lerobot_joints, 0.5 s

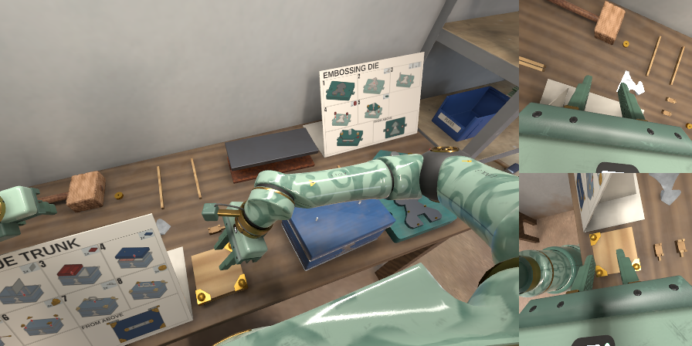R joints 50 37 -83 119 -140 67 -30, 307 -17 975, 0 53 -84, 100 0 0, 36. L joints 104 62 -123 118 -146 67 59, 475 312 1072, 49 5 -87, 10 -99 0, 44. Torso joints 471. Base. Camera 100 -26 1502, 58 -21 -78, -34 -94 0
{"right_j1.pos": 50.1, "right_j2.pos": 37.1, "right_j3.pos": -83.3, "right_j4.pos": 118.6, "right_j5.pos": -140.2, "right_j6.pos": 66.9, "right_j7.pos": -30.3, "right_grip.pos": 33, "left_j1.pos": 103.6, "left_j2.pos": 61.7, "left_j3.pos": -123.3, "left_j4.pos": 118.4, "left_j5.pos": -146.1, "left_j6.pos": 66.5, "left_j7.pos": 59.3, "left_grip.pos": 40, "t1.pos": 470.6, "forward.pos": 0.0, "left.pos": 0.0, "turn_left.pos": 0.0}

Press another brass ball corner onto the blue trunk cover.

{"right_j1.pos": 44.5, "right_j2.pos": 22.2, "right_j3.pos": -88.8, "right_j4.pos": 108.4, "right_j5.pos": -154.6, "right_j6.pos": 68.0, "right_j7.pos": -21.7, "right_grip.pos": 33, "left_j1.pos": 103.6, "left_j2.pos": 61.7, "left_j3.pos": -123.3, "left_j4.pos": 118.4, "left_j5.pos": -146.1, "left_j6.pos": 66.5, "left_j7.pos": 59.3, "left_grip.pos": 40, "t1.pos": 470.6, "forward.pos": -0.1, "left.pos": 0.1, "turn_left.pos": 0.0}
